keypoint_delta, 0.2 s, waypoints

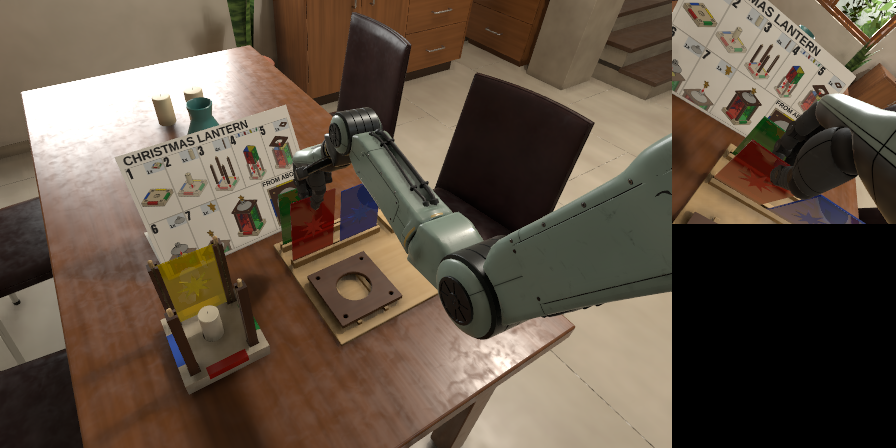R -42 612 718, 0 100 0, -51 0 86, 0, tips 20 46 148, 31 64 149, 8 64 150, -13 49 76. Base. Camera 809, 1 69 72, 100 -1 0

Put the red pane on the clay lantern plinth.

R495450493500500499500500499t502514495i499494498m499491496r500500498 B500500500
